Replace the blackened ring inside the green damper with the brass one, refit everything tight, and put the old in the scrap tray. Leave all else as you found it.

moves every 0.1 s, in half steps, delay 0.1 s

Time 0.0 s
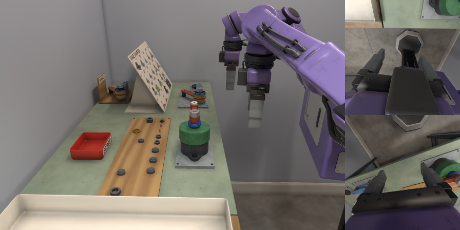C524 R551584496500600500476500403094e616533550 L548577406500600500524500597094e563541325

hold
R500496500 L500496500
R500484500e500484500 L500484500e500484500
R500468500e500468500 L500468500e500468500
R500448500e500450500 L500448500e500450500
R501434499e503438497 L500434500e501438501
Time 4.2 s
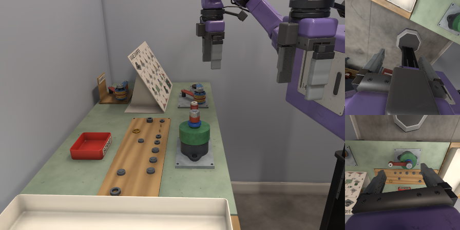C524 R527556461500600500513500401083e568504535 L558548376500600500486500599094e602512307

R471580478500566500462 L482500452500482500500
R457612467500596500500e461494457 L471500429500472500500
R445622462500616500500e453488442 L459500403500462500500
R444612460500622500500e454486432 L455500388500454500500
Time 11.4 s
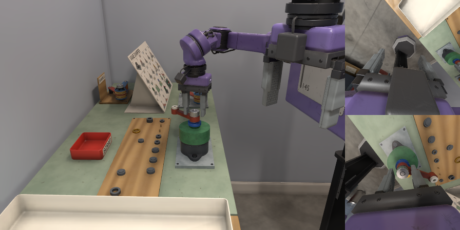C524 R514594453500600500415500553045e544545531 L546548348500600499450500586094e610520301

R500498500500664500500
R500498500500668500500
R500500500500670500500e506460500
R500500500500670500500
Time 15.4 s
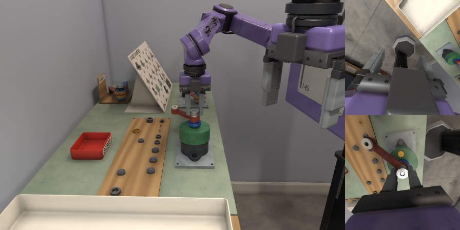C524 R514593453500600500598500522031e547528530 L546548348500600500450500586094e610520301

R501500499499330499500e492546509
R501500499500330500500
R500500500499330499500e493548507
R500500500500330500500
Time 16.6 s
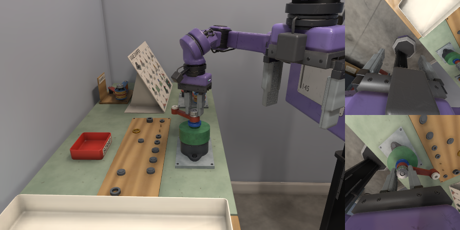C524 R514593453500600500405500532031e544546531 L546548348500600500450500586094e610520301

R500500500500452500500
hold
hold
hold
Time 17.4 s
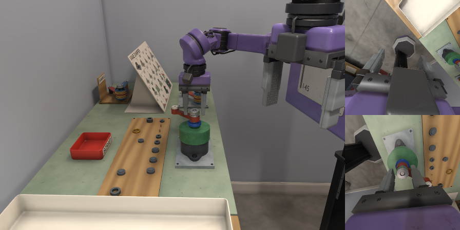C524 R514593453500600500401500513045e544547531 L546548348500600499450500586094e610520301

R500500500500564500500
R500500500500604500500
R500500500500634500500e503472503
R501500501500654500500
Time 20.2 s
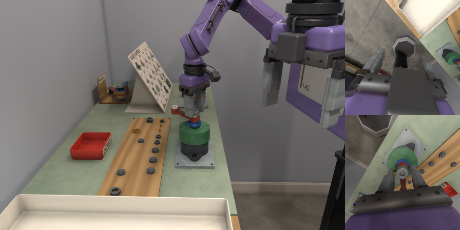C524 R514593453500600500429500430045e553505519 L546548348500600499450500586094e610520301

R500500500500500500500
R500500500500470500500
R500500500500436500500e489526520
R500500500500396500500
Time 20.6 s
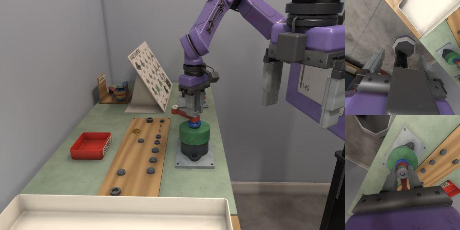C524 R514593453500600500434500425031e553505519 L546548348500600500450500586094e610520301

R500500500500364500500e480554536
R500500500500344500500
R500500500500336500500e481560534
R500500500500332500500
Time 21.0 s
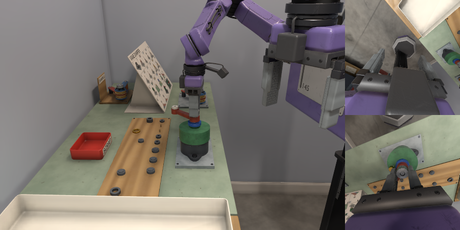C524 R514593453500600500502500400031e551513524 L546548348500600500450500586094e610520301

R500500500500332500500e484558526
R500500500500330500500
R500500500500330500500e486554520
R500500500500330500500
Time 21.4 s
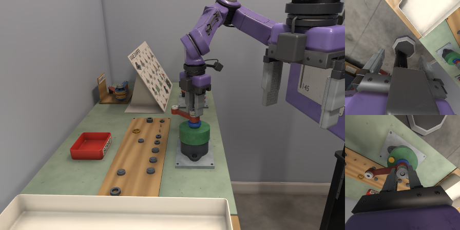C524 R514593453500600500579500438031e548521528 L546548348500600500450500586094e610520301

R500498500500330500500e488550516
R500500500500330500500
R500500500500330500500e490548513
R500500500500332500500
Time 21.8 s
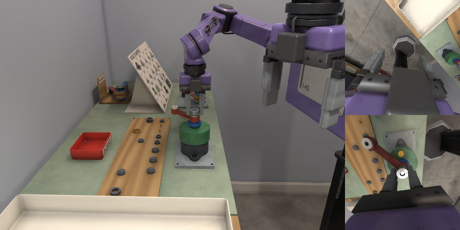C524 R514593453500600500597500522031e547528530 L546548348500600499450500586094e610520301

R500500500500332500500e492548509
R500500500500332500500
R500500500500330500500
R500500500500330500500e494542506
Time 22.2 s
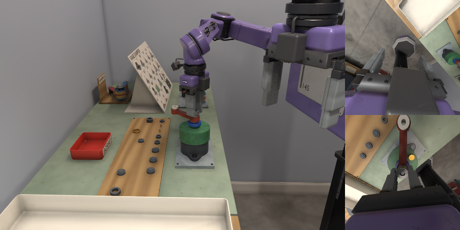C524 R514593453500600500545500589031e545535531 L546548348500600500450500586094e610520301

R500500500500330500500
R500500500500330500500
R500500500500330500500e494540500
R500500500500330500500
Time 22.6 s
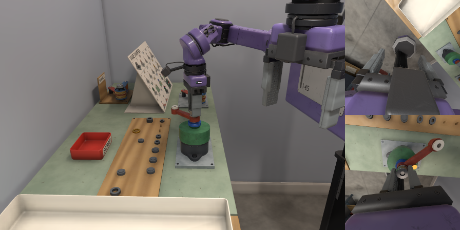C524 R514593453500600500469500595031e545539531 L546548348500600499450500586094e610520301

R500500500500334500500e494546497
R500500500500350500500
R500500500500374500500
R500500500500416500500
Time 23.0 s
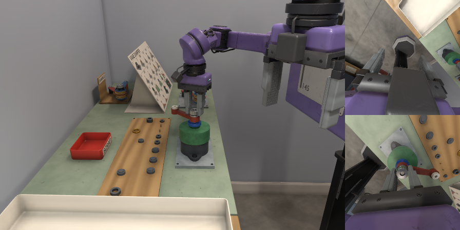C524 R514593453500600500405500532031e544547531 L546548348500600500450500586094e610520301

R500500500500452500500
hold
hold
hold
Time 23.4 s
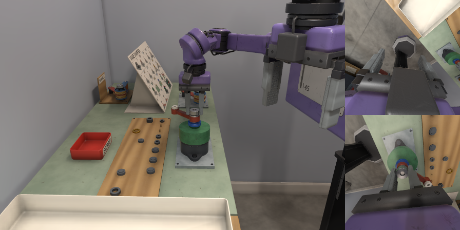C524 R514593453500600500401500512031e544548531 L546548348500600499450500586094e610520301

hold
R500500500500502500514
R500500500500508500500
R500500500500532500500
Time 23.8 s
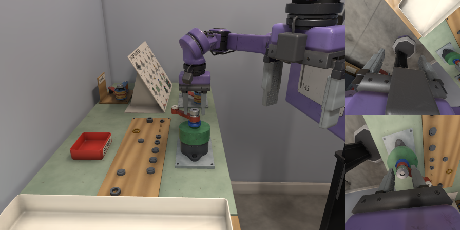C524 R514593453500600500401500513045e544548531 L546548348500600499450500586094e610520301

R500500500500564500500e501486501
R500500500500602500500
R500498500500634500500e503474503
R500498500500654500500
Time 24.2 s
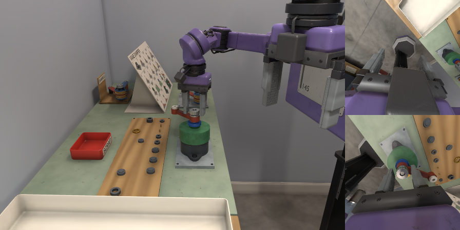C524 R514593453500600500410500544045e544546531 L546548348500600499450500586094e610520301

R500498500500666500500
R500500500500668500500e504462498
R501500501500670500500
R501500501500670500500
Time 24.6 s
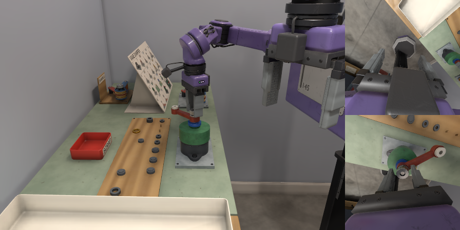C524 R514593453500600500485500599045e545539531 L546548348500600499450500586094e610520301

R500498500500670500500e507460498
R500498500500670500500
R500500500500668500500
R500500500501668499500e507458493
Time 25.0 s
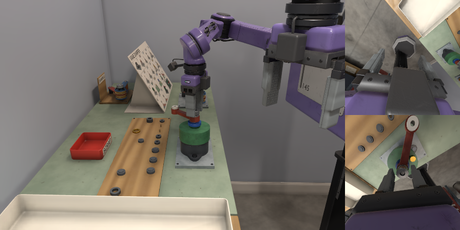C524 R514593453500600500559500581045e546534531 L546548348500600499450500586094e610520301

R500500500501668499500
R500500500501670499500e507460490
R500500500500670500500
R500500500500670500500e511456488
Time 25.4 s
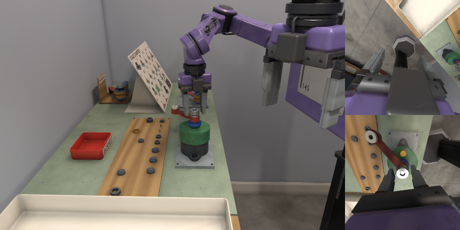C524 R514593453500600500600500495045e547526529 L546548348500600499450500586094e610520301

R500498500500670500500
R500498500500670500500e512452484
R500498500500670500500
R500500500500670500500e514452480
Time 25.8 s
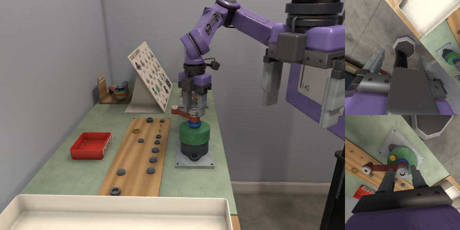C524 R514593453500600500567500426045e549520528 L546548348500600499450500586094e610520301

R500500500500668500500
R500500500500668500500e518446473
R500498500500666500500
R500498500500650500500e520448470
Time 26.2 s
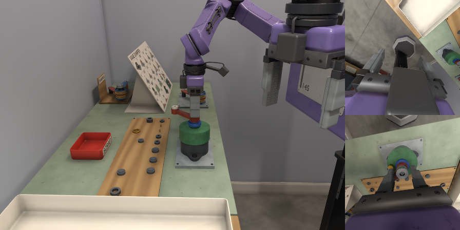C524 R514593453500600500475500403045e552510523 L546548348500600499450500586094e610520301

R501498501500626500500
R500500503500584500500
R500500503500546500477
hold
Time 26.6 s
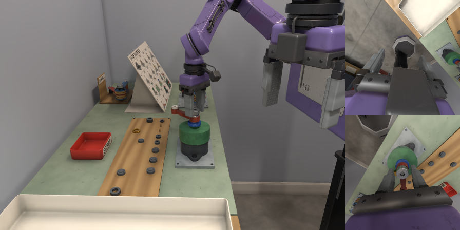C524 R514593453500600500429500430045e554505519 L546548348500600500450500586094e610520301

R500500500500500500500
R500500500500470500500
R500500500500436500500e488526519
R500500500500396500500
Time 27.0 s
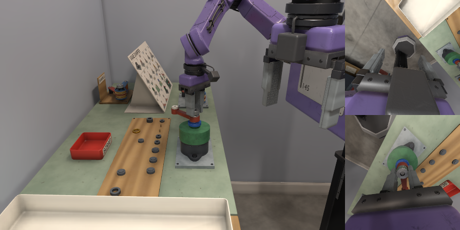C524 R514593453500600500430500428030e554504519 L546548348500600500450500586094e610520301

R500500500500364500500e478554535
R500500500500344500500
R500500500500336500500e480562533
R500500500500332500500
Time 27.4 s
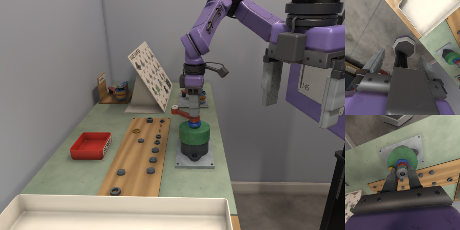C524 R514593453500600500502500400030e551513524 L546548348500600499450500586094e610520301

R500500500500332500500e484558526
R500500500500330500500
R500500500500330500500e486554520
R500500500500330500500
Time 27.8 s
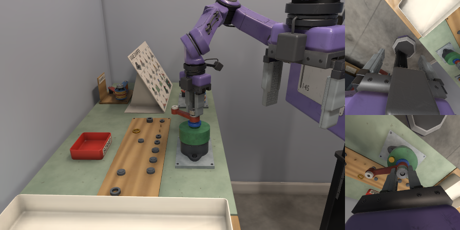C524 R514593453500600500579500438030e548521528 L546548348500600500450500586094e610520301

R500500500500332500500e488552513
R500500500500332500500
R500500500500330500500e489548509
R500500500500330500500
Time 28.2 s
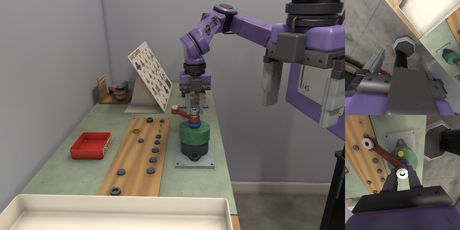C524 R514593453500600500599500511030e547526530 L546548348500600500450500586094e610520301

R500500500500330500500e490546507
R500500500500330500500
R500500500500330500500
R500500500500330500500e493546504
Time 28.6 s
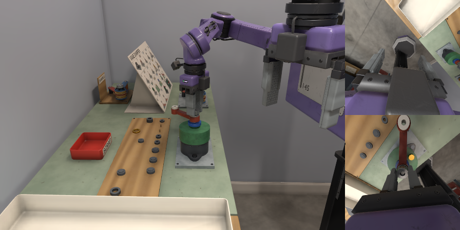C524 R514593453500600500544500590030e545535531 L546548348500600499450500586094e610520301

R500500500500330500500
R500500500500332500500
R500500500500332500500e494542500
R500500500500332500500
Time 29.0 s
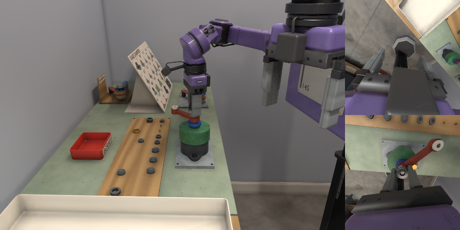C524 R514593453500600500459500591030e545541531 L546548348500600499450500586094e610520301

R500500500500334500500
R500500500500350500500e497536500
R500500500500374500500
R500500500500414500500
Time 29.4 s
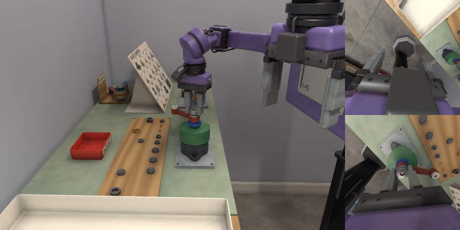C524 R514593453500600500405500533030e544546531 L546548348500600500450500586094e610520301

hold
hold
hold
hold
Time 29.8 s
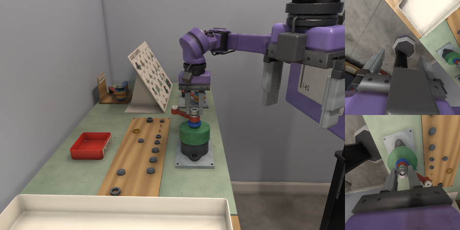C524 R514592453500600500401500512030e544548531 L546548348500600500450500586094e610520301

hold
R500500500500500500515
R500500500500506500500
R500500500500532500500e500498500
R500500500500564500500
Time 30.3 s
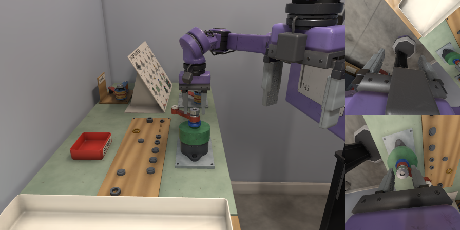C524 R514593453500600500401500513045e544548531 L546548348500600499450500586094e610520301

R500500500500604500500
R500500500500634500500e504466504
R500498500500654500500
R501498501500664500500e506462503
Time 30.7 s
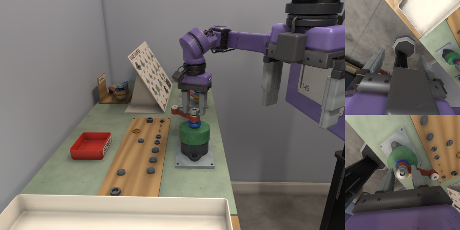C524 R514593453500600500421500561045e544543531 L546548348500600499450500586094e610520301

R501498501500668500500
R501500501500670500500e506464500
R500500500500670500500
R500500500500670500500
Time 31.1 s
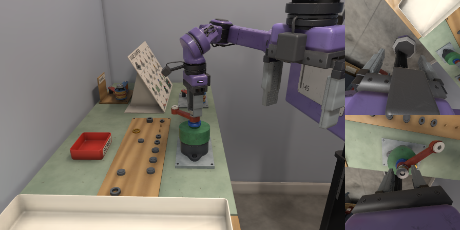C524 R514593453500600500496500600045e545537531 L546548348500600499450500586094e610520301

R500500500500670500500e506460494
R500500500500670500500
R500500500500668500500e507460493
R500498500500668500500
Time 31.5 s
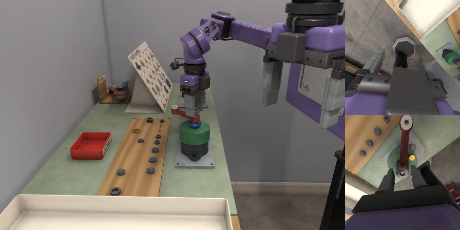C524 R514593453500600500575500566045e546531531 L546548348500600499450500586094e610520301

R500498500500668500500e508458491
R500498500500670500500
R500500500500670500500e510458487
R500500500500670500500
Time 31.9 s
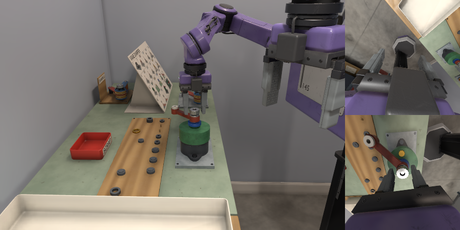C524 R514592453500600500600500495045e547526529 L546548348500600499450500586094e610520301

R500500500500670500500e512454484
R500498500500670500500
R500498500499670499500e515450478
R500500500499670499500
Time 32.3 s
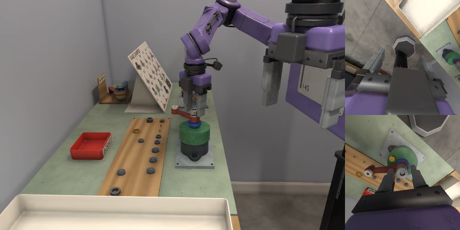C524 R514593453500600500559500419045e549518527 L546548348500600499450500586094e610520301

R499500501500668500500e519446474
R500500500500666500500
R499498501500650500500e519450471
R500498500500626500500
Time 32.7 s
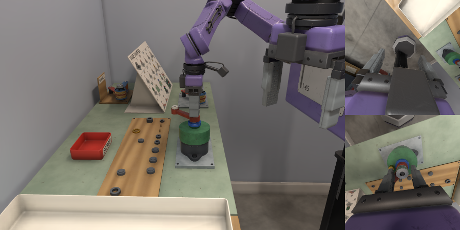C524 R514593453500600500464500407045e553508521 L546548348500600499450500586094e610520301

R501498501500584500500
R501500501500546500476
hold
R500500500500498500500
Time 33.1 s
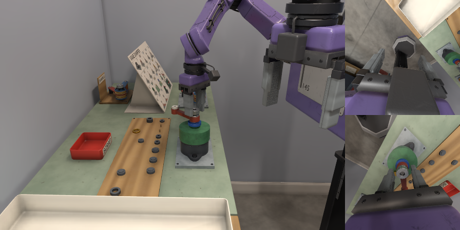C524 R514592453500600500426500432031e554504519 L546548348500600499450500586094e610520301

R500500500500470500500
R500500500500436500500e488528519
R500500500500396500500
R500500500500364500500e478554535
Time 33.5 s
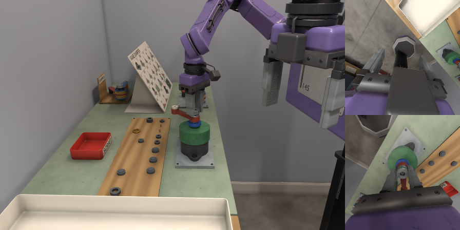C524 R514592453500600500439500421031e553506521 L546548348500600500450500586094e610520301

R500500500500344500500
R500500500500336500500e480560533
R500500500500332500500
R500500500500332500500e484558526
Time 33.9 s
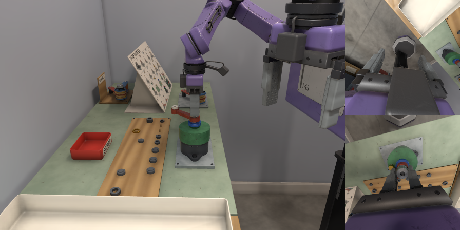C524 R514592453500600500513500401031e550515526 L546548348500600499450500586094e610520301

R500500500500332500500
R500500500500332500500e485554519
R500500500500330500500
R500500500500330500500e488550513
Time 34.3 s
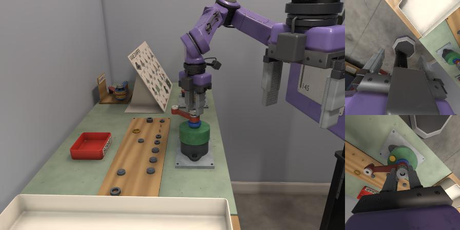C524 R514592453500600500579500438031e548521528 L546548348500600499450500586094e610520301

R500500500500330500500
R500500500500330500500e490548510
R500500500500330500500
R500500500500330500500e492546509
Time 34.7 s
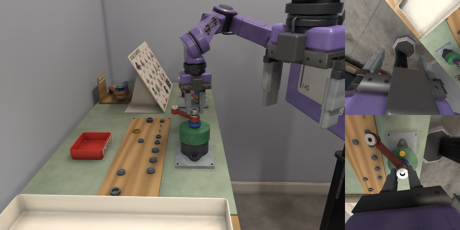C524 R514592453500600500594500533031e546530530 L546548348500600500450500586094e610520301

R500500500500330500500
R501500499500330500500e492548506
R500500500500330500500
R500500500500332500500
